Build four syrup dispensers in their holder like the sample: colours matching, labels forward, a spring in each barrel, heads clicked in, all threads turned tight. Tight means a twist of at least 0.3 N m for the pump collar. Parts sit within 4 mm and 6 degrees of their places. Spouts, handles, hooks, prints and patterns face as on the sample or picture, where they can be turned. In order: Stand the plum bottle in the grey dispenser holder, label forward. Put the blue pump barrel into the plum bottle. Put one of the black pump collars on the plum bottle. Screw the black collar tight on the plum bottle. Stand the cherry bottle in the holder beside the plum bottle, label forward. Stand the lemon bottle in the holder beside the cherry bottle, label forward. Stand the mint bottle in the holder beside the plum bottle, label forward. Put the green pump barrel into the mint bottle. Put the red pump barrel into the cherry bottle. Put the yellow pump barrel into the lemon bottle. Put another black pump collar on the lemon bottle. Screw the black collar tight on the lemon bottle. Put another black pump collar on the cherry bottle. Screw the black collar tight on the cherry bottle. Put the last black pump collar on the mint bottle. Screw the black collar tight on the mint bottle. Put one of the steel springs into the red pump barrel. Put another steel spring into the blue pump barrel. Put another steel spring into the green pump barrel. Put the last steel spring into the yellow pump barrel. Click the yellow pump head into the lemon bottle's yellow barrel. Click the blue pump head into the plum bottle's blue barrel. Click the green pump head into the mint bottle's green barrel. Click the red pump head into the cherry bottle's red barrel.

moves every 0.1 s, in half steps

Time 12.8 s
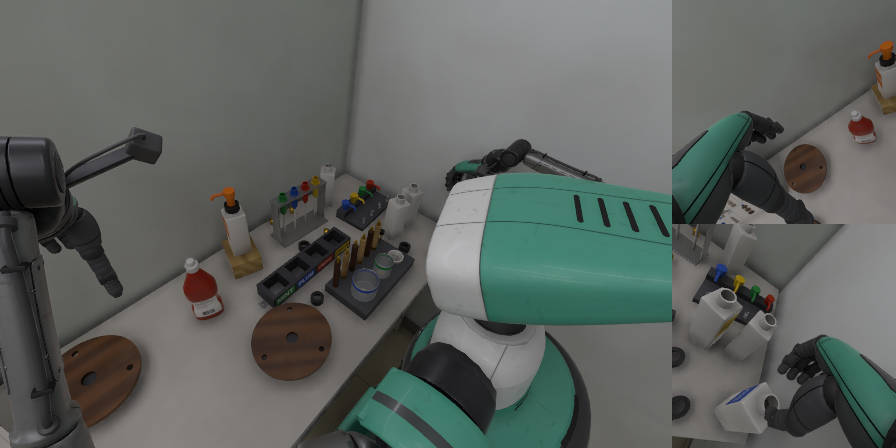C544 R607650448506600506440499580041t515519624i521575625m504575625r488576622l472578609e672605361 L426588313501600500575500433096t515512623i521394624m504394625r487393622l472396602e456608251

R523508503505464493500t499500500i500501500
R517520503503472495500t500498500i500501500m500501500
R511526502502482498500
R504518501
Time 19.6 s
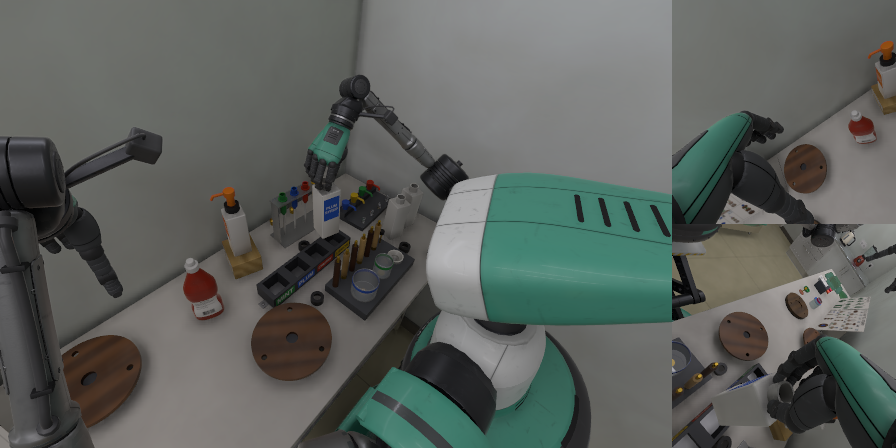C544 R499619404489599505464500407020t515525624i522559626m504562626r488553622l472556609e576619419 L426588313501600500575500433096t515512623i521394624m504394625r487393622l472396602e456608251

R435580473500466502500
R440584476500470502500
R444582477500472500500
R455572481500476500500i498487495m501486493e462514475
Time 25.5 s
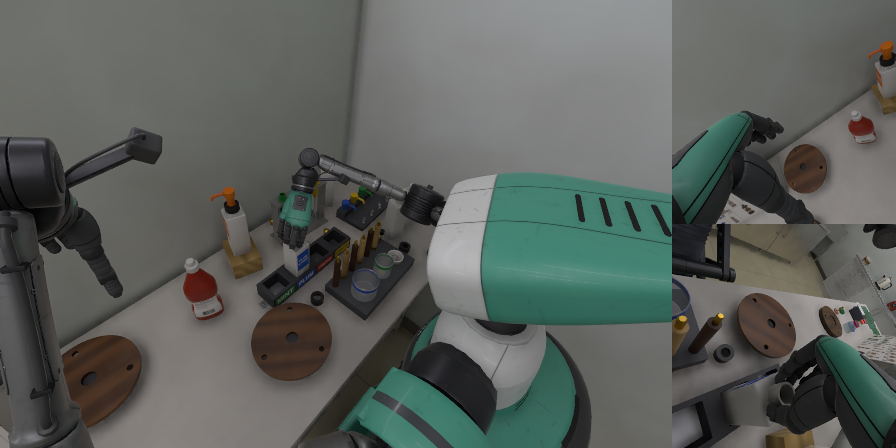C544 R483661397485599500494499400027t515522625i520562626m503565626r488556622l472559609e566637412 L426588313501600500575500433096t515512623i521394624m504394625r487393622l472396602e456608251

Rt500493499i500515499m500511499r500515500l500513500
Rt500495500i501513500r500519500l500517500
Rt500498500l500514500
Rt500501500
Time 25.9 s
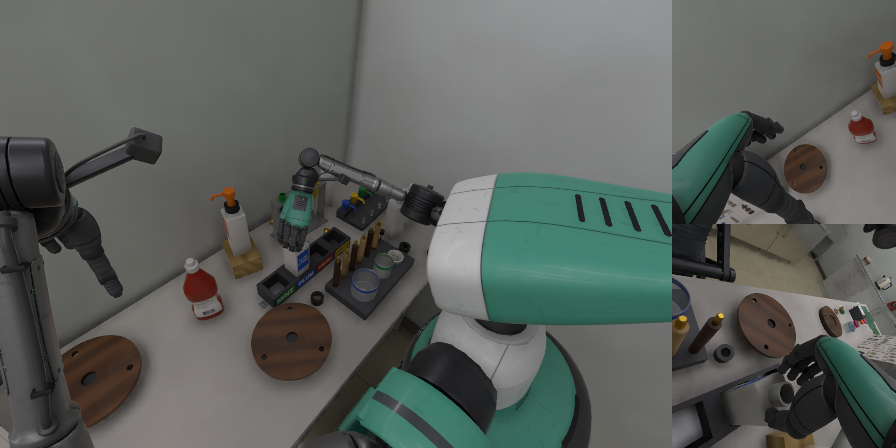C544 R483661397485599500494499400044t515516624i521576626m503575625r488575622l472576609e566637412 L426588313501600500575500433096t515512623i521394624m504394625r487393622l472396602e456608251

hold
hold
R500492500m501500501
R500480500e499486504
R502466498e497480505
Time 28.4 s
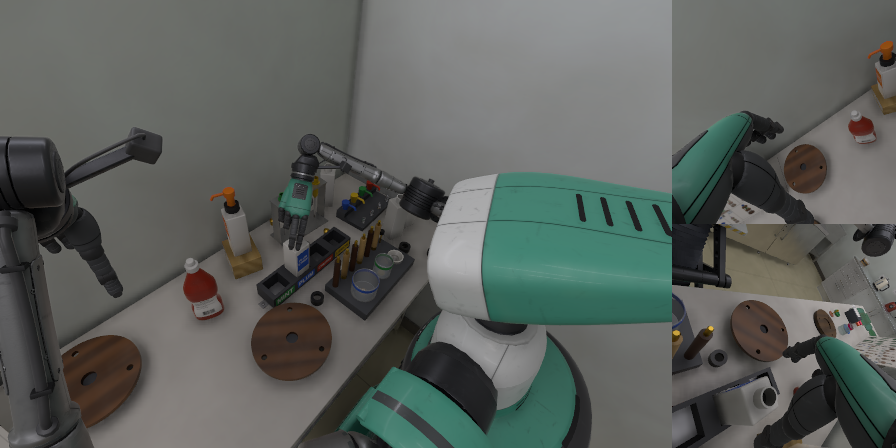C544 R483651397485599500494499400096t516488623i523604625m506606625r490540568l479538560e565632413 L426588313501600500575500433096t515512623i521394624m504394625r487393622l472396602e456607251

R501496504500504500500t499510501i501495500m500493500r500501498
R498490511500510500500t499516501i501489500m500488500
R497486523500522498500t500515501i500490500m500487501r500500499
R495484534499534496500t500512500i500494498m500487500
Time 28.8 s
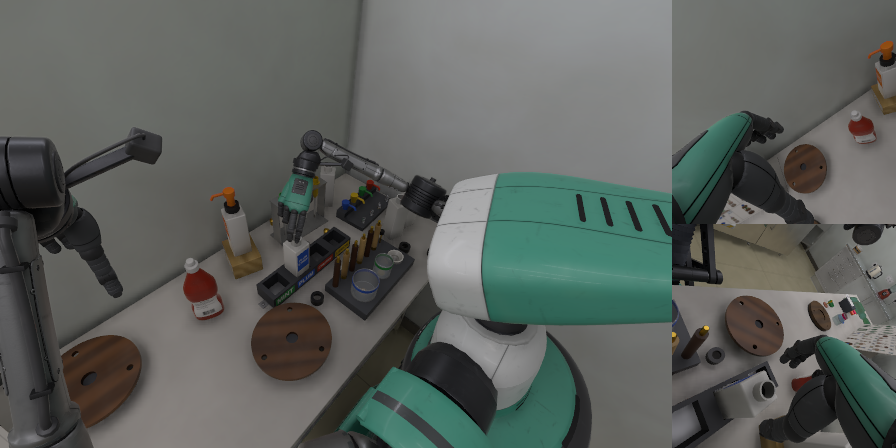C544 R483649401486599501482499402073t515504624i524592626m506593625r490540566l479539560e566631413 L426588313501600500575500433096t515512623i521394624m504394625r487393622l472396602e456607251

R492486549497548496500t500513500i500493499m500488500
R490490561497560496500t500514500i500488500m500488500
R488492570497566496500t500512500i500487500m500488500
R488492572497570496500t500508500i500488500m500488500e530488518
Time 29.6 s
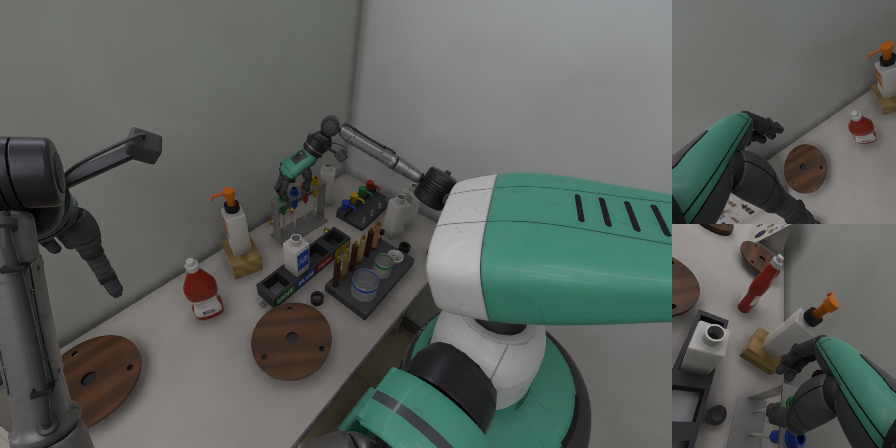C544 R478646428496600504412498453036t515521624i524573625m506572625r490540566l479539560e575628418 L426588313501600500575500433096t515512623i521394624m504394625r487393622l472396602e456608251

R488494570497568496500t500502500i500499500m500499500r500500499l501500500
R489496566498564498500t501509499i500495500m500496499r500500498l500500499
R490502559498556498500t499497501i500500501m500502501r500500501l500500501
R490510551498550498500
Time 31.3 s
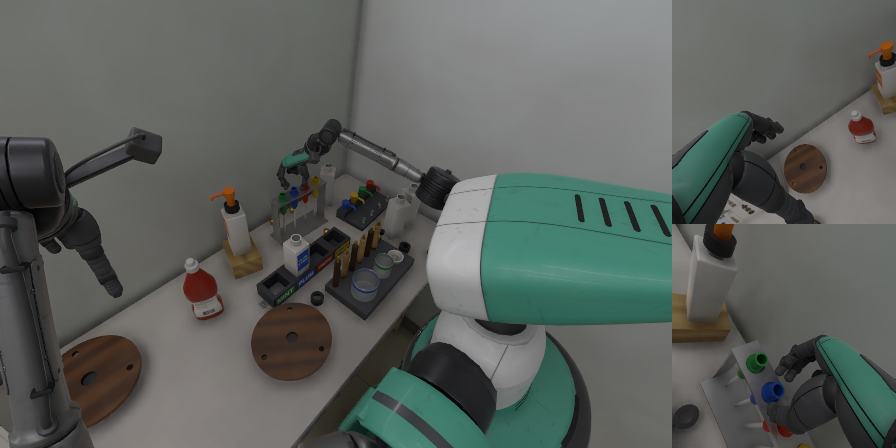C544 R475654449500600501402500521033t515523624i524571626m506571625r490540566l478539560e576628419 L426588313501600500575500433096t515512623i521394624m504394625r487393622l472396602e456608251

R500518500
R500510500
hold
hold
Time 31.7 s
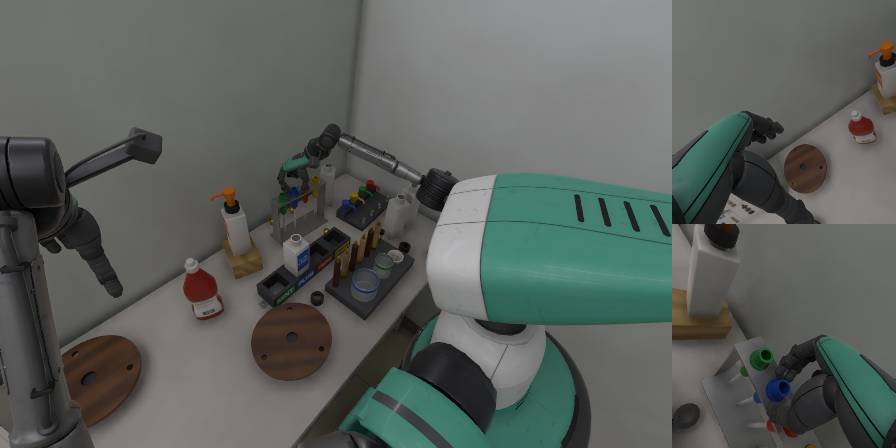C544 R475657449500600501402500521033t515523624i524571626m506571625r490540566l478539560e577629419 L426588313501600500575500433096t515512623i521394624m504394625r487393622l472396602e456608251

hold
Rt500505500i500494500m500495500
hold
Ri500493500m500495500
Rt500504500i500493499m500495500
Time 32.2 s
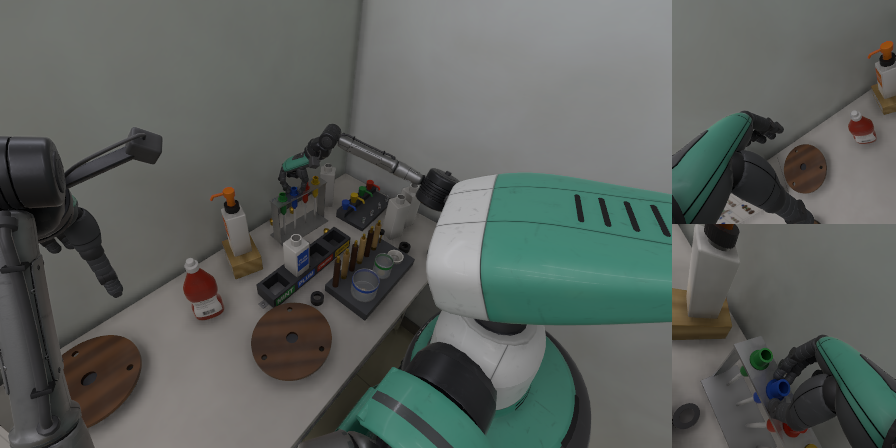C544 R475657449500600501402500521022t515528624i524564626m506566625r490540566l478539560e577629419 L426588313501600500575500433096t515512623i521394624m504394625r487393622l472396602e456608251

Rt500504500i500493499m500495500
Rt500504500i500494500m500495500
Rt500504500i500501500m500499500
Rt500503499i499499499m500498499l501500499
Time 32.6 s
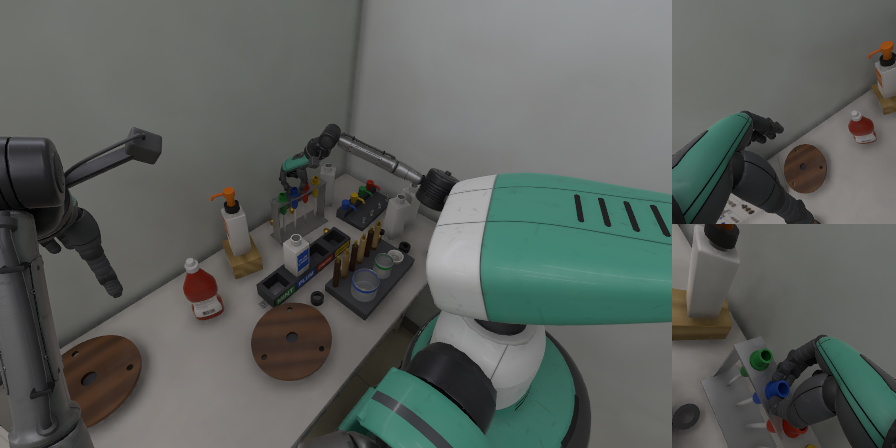C544 R475657449500600501402500521016t515530625i524561626m506563626r490540566l478539560e576629419 L426588313501600500575500433096t515512623i521394624m504394625r487393622l472396602e456608251

Rt501507498i499497498m500496498r500500498l501500498
Rt501508497i499494498m500495497r500500497l501500497
R500490500t501506498i500496499m500495498r500500497
R502476500r500500497l501500497
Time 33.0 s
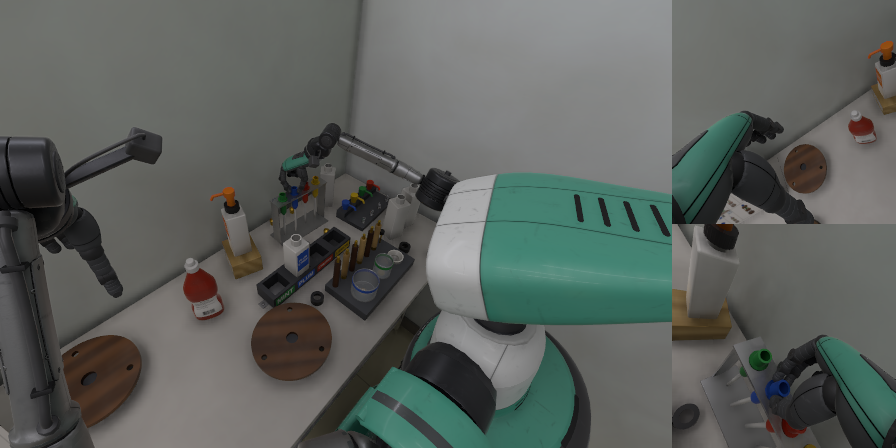C544 R475656449500600501402500521014t515532624i524560625m506561625r490540563l479539557e576629419 L426588314501600500575500433096t515512623i521394624m504394625r487393622l472396602e456608251

R502452500r500500497
R502428500t500506499i499496499m500498499r500500497l500500498
R500410500r500500497l500500498
R500402498
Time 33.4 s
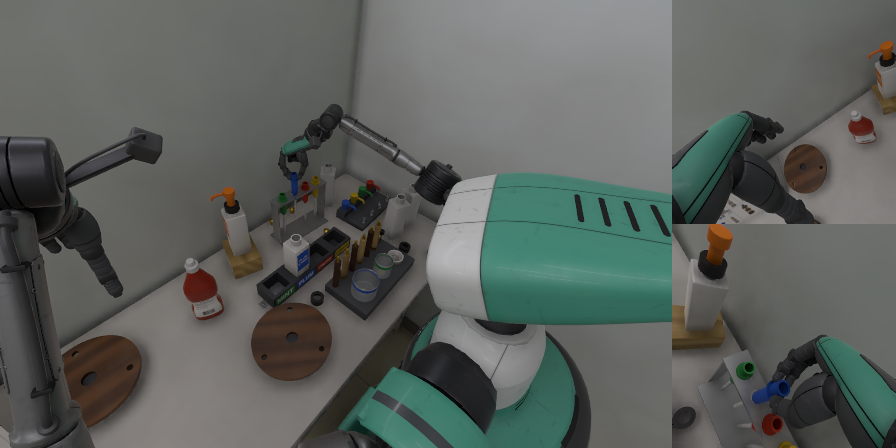C544 R476643449500600501402500521014t515531624i524560625m507561625r490540560l479539554e574623418 L426588313501600500575500433096t515512623i521394624m504394625r487393622l472396602e456608251

R502402498i499495499r500501498l500501498
R502402500
R502400500t501508498m500497499r500501498
R500398500i499495498r499501498l500501499
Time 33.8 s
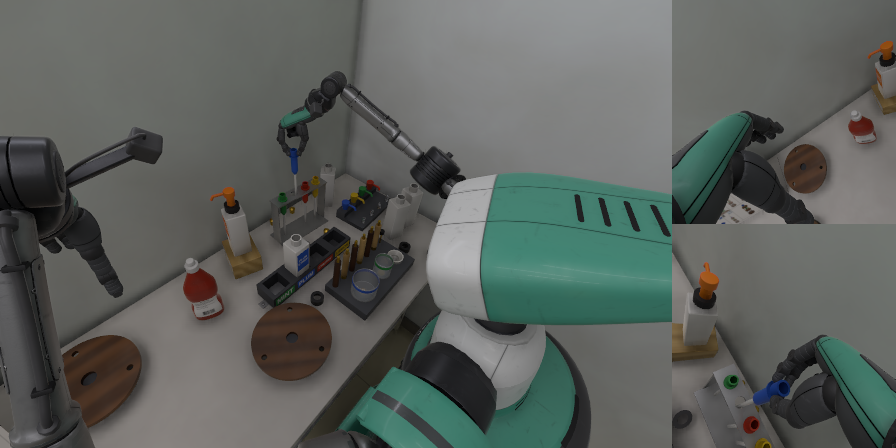C544 R476620449500600500402500521014t515531624i524560625m507561625r490541558l479540552e568611415 L426588314501600500575500433096t515512623i521394624m504394625r487393622l472396602e456608251

R501404487e483438475
R505416464r500501499l500501499 Le500498500
R510444439500502500500t501509498r500502499l500501499
R512472412i499494498m499497499
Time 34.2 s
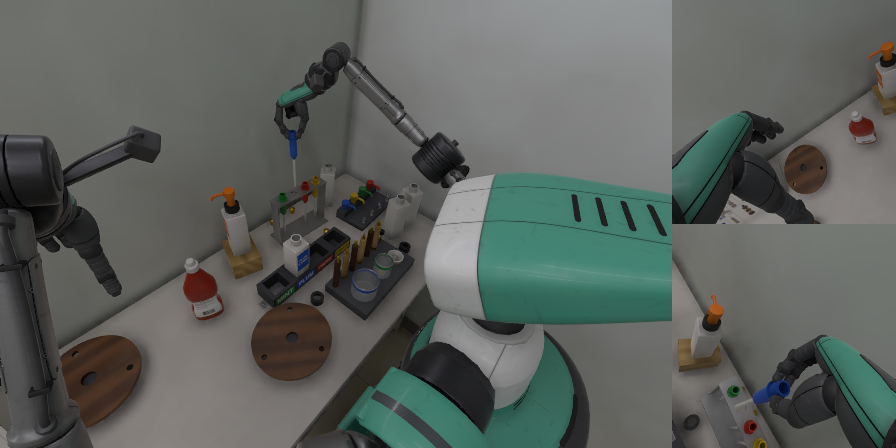C544 R477604439499600501402499521013t515532624i524560625m507561625r490542556l478542551e567601412 L426588313501600500575500433096t515512623i521394624m504394625r487393622l472396602e456607251

R518506398500500500500t501510497m499496499
R515510395t501511497i499493498
R513510395
R515510393
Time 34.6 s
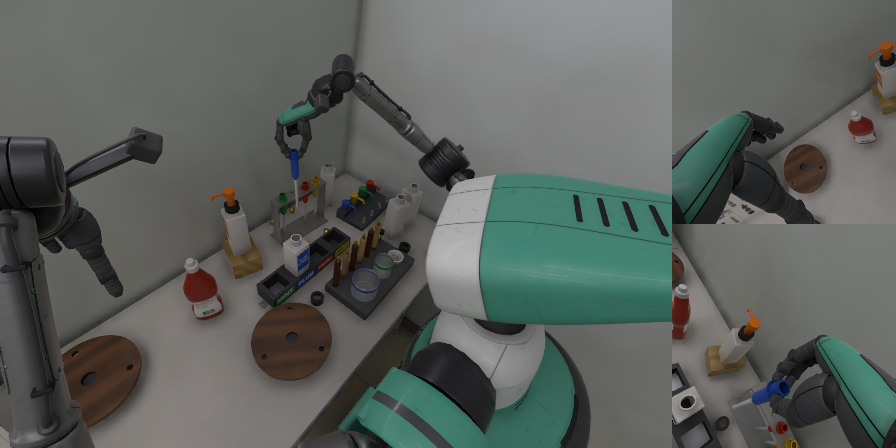C544 R480606417499600501402499521013t515532624i524560625m506561625r490543556l478542551e573606416 L426588314501600500575500433096t515512623i521394624m504394625r487393622l472396602e456608251

R515510397
R515514403
R511520424
R505526456
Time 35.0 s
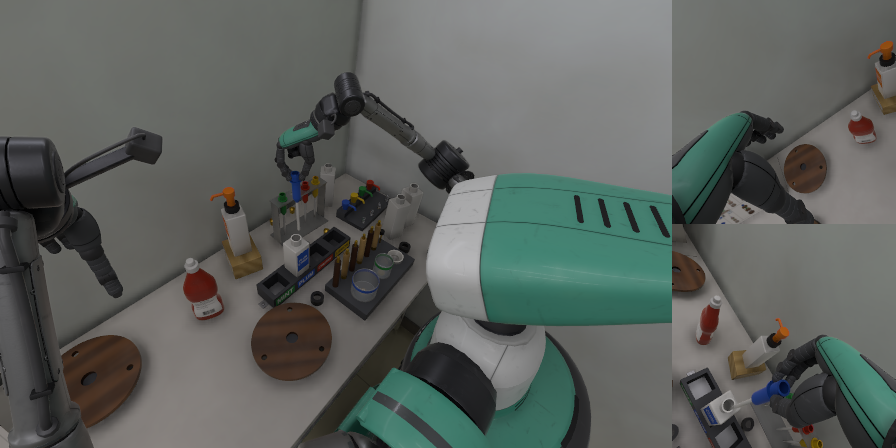C544 R482610399499600501402499521013t515532624i524560625m506561625r490543556l478542551e573608417 L426588313501600500575500433096t515512623i521394624m504394625r487393622l472396602e456607251

R501526484
R501514496
hold
hold
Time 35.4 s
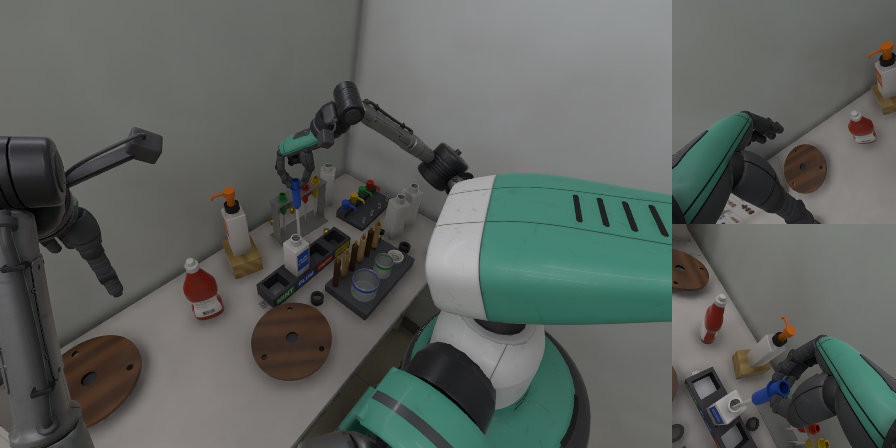C544 R482612398499600501402499521013t515532624i524560625m506561625r490543556l478542551e574610417 L426588314501600500575500433096t515512623i521394624m504394625r487393622l472396602e456608251

hold
R498502498503500504500
R498508498506500507500
R498522498505500505500
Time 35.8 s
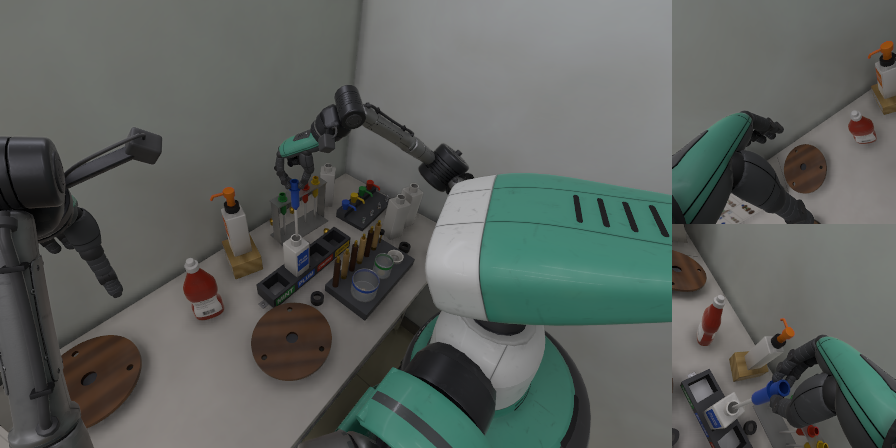C544 R482613398496600503402496521013t515532624i524560625m506561625r490543556l478542551e574611418 L426588313501600500575500433096t515512623i521394624m504394625r487393622l472396602e456608251

R500536500
R500548500502500502500
R502556500
R500568500500500500500
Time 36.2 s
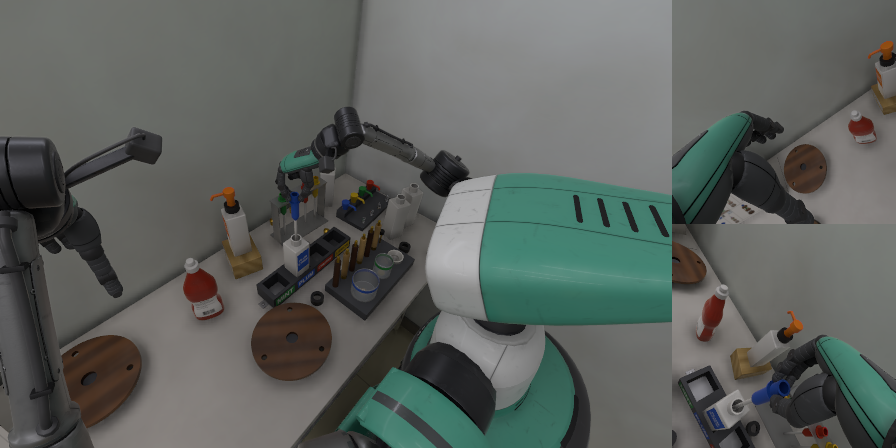C544 R482624398496600505402495521013t515532624i524560625m506561625r490543556l478542551e577616419 L426588313501600500575500433096t515512623i521394624m504394625r487393622l472396602e456608251

R500576500
R500576500
R502570500
R502562500e517524503
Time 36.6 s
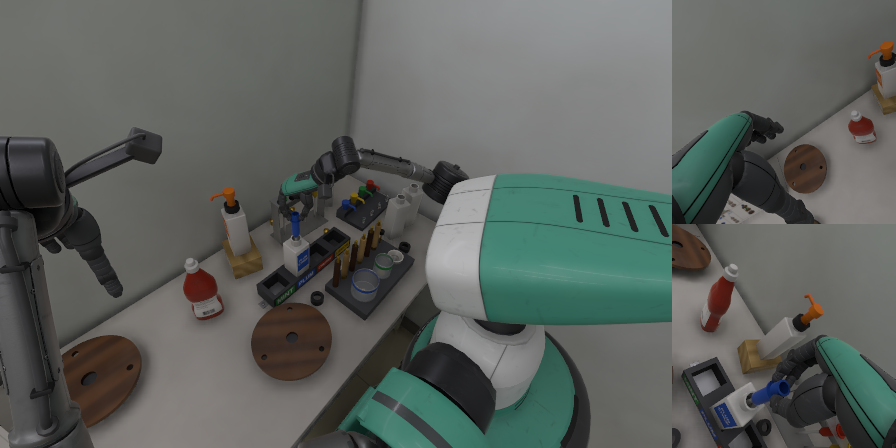C544 R482640398496600504402495521013t515532624i524560625m506561625r490543556l478542551e580624420 L426588313501600500575500433096t515512623i521394624m504394625r487393622l472396602e456608251

R502554500t502510497i498492497e517518503
R500550498
R500550500
R500542500
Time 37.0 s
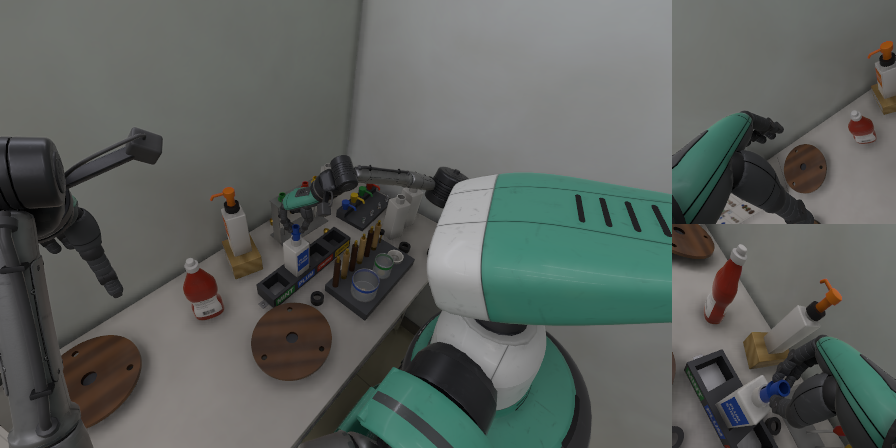C544 R481651398496600504402495521013t515532624i524559625m506560625r490543556l478542551e583628421 L426588313501600500575500433096t515512623i521394624m504394625r487393622l472396602e456607251

R500530500
R502522500
R502516500
hold
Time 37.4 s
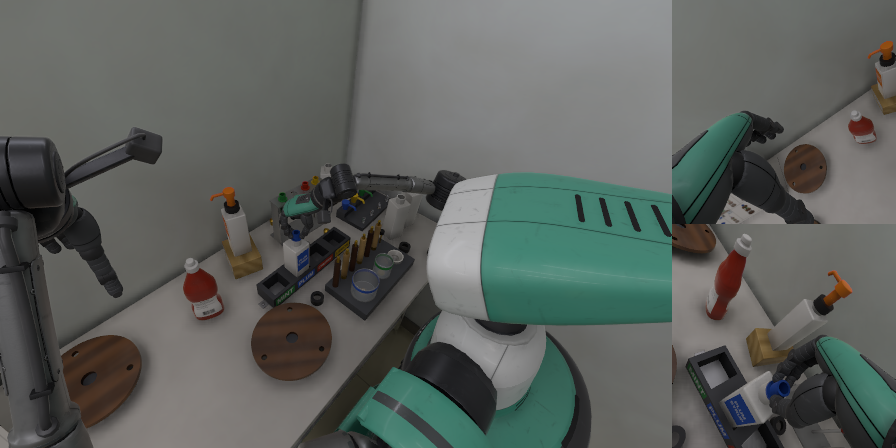C544 R482655398496600504402495521013t515532624i524559625m506560625r490543556l478542551e584631420 L426588313501600500575500433096t515512623i521394624m504394625r487393622l472396602e456607251

R500502500
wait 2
Rt500505499i499496499m500499500
Rt499500500i500499500m500499500
Rt500499500i500501500m500501500
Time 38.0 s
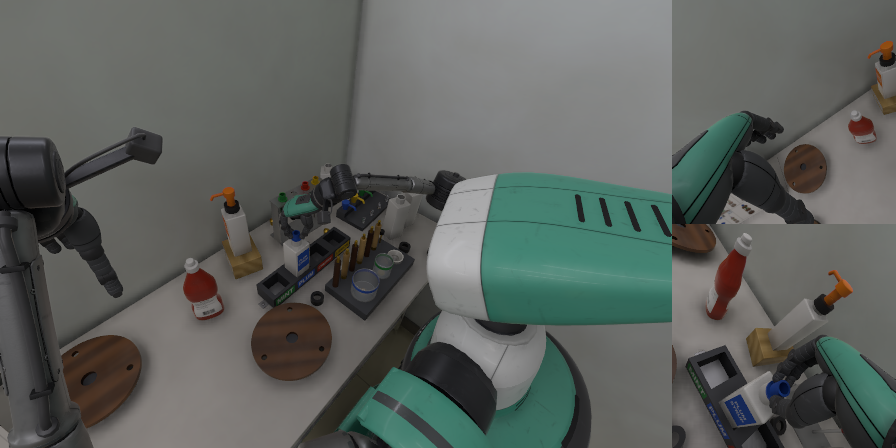C544 R482655398496600504402495521014t515531624i524560625m506561625r490543556l478542551e584631420 L426588313501600500575500433096t515512623i521394624m504394625r487393622l472396602e456607251

Rt500498500i500502500m500502500
Ri500503500m500503500
Rt500498500i500503500m500503500
Rt500492500i500509500m500509500r500499504l501498502
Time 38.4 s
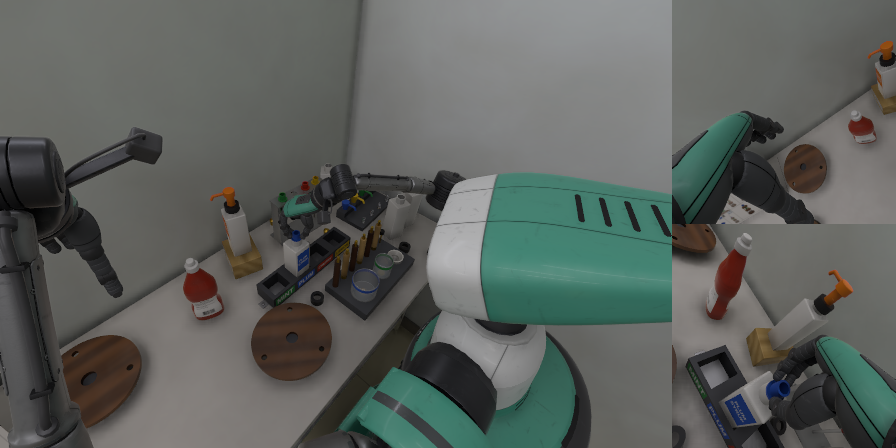C544 R482655398496600504402495521019t515529624i524563625m506563625r490543556l478542551e584631420 L426588313501600500575500433096t515512623i521394624m504394625r487393622l472396602e456607251

Rt500487500i500514500m500513500l500499503
Rt500486500i500515500m500515500r500498507l500498506
Rl500500504
Rr500501503l500500502
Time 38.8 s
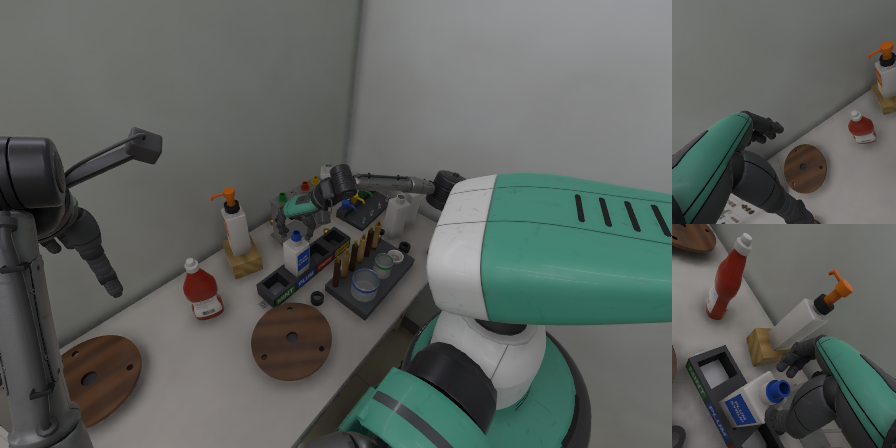C544 R482655398496600504402495521049t515515624i524579625m506579625r490541563l478540556e584631420 L426588313501600500575500433096t515512623i521394624m504394625r487393622l472396602e456607251

Rr500500502l501500502
Rr500500502
Rr500499502
R500490500l500500501
R500474500
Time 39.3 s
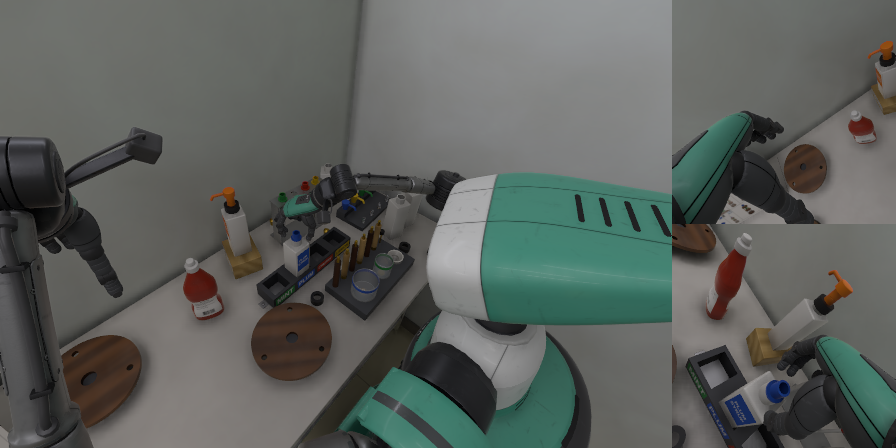C544 R482655398496600504402495521052t515513624i524580625m506581625r490541565l479540558e584631420 L426588313501600500575500433096t515512623i521394624m504394625r487393622l472396602e456607251

R501456504500496500500l500499501
R500442512502488500500
R502446522504478497500
R502468530505468495500
